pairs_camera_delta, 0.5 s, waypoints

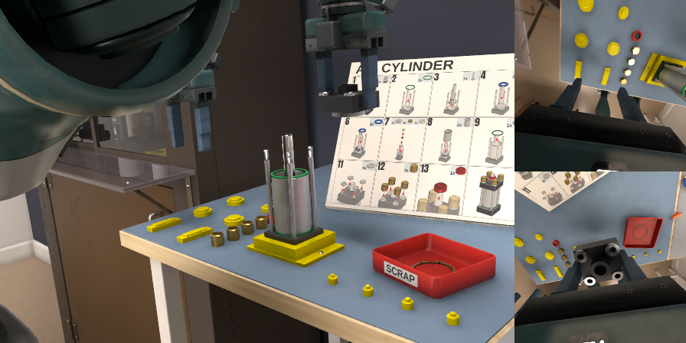R 134 -105 794, 9 97 23, 68 11 -73, 65. L -115 -51 935, 8 97 23, 68 12 -72, 66. Base. Camera 310, -8 -97 -22

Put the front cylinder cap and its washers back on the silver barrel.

R: position x=-91 y=+15 z=-3 rotation rx=+0.1 ry=-0.3 rz=+0.2 grip=-6 | L: position x=+0 y=+0 z=+0
